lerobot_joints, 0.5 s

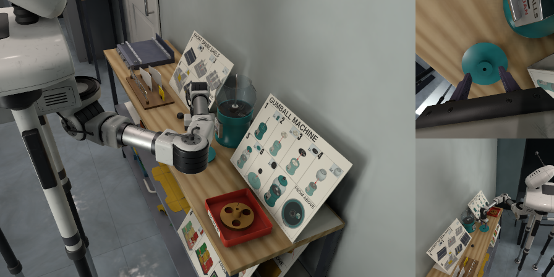R joints 56 90 -94 124 -92 88 1, 634 39 63, -1 -1 -100, 92 -39 0, 60. Torso joints 680. Camera 197 -964 909, 34 72 -60, 91 -42 0
{"j1.pos": 56.2, "j2.pos": 89.8, "j3.pos": -93.8, "j4.pos": 124.5, "j5.pos": -92.2, "j6.pos": 87.5, "j7.pos": 1.2, "grip.pos": 55, "t1.pos": 679.9}

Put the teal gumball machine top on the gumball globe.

{"j1.pos": 56.2, "j2.pos": 88.7, "j3.pos": -96.0, "j4.pos": 124.5, "j5.pos": -94.4, "j6.pos": 86.3, "j7.pos": 1.5, "grip.pos": 55, "t1.pos": 679.9}
